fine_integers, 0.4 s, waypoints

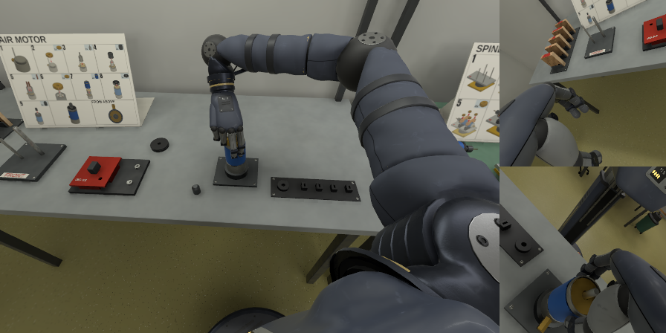R 498 -225 119, 0 0 -100, -94 35 0, 51, tips 15 13 124, 24 79 125, 6 79 125, -10 41 63, -21 39 57. L 435 431 222, 0 -1 -100, -100 0 0, 56, tips 15 -11 124, 24 -82 126, 7 -82 125, -10 -41 66, -21 -39 59. Base. Head -31 50. Camera 116 -40 528, 55 -33 -76, -52 -86 0
49833,-22522,11869,-17939,25767,-19,5100,1465,1338,12447,2397,7936,12533,597,7941,12514,-985,4053,6327,-2142,3941,5673,43521,43115,22179,22218,-22122,78,5567,1520,-1118,12436,2378,-8185,12560,655,-8183,12540,-1022,-4061,6633,-2106,-3877,5945,0,0,0,-5448,8704

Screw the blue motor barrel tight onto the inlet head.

49714,-22451,11836,-9258,30026,-62,3567,1675,3522,12106,2275,6656,12335,593,6803,12217,-984,4053,5972,-2065,4040,5363,43494,43108,22193,22219,-22125,81,5572,1523,-1130,12438,2377,-8201,12561,658,-8198,12544,-1026,-4055,6587,-2105,-3889,5904,3,2,0,-5443,8704
